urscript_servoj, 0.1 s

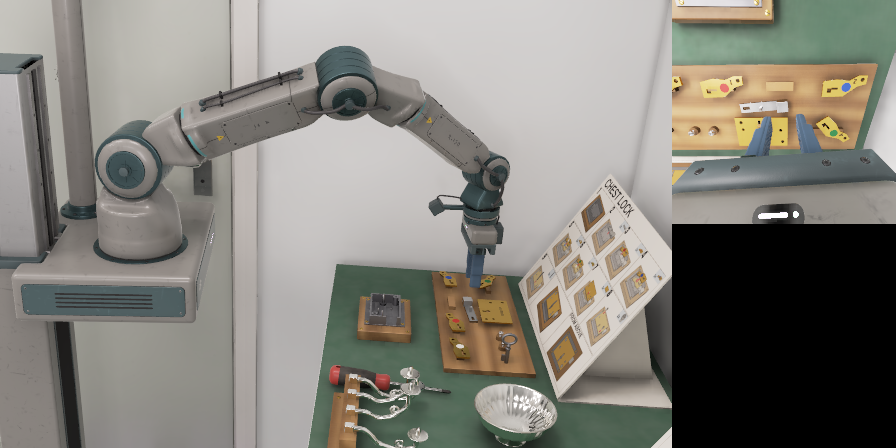R joints 7 62 28 72 -31 54 27, 690 88 73, 0 0 -100, 1 100 0, 31. Torso joints 578. Base. Camera 328 -1328 779, 6 92 -39, 100 -4 4
servoj([0.1298, 1.0805, 0.4905, 1.2538, -0.5481, 0.9346, 0.4775])
rq_move(183)
set_torso([0.578])
set_base([0.000, 0.000, 0.0000])

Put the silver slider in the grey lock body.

servoj([0.1260, 1.1041, 0.4752, 1.2718, -0.5579, 0.8925, 0.4836])
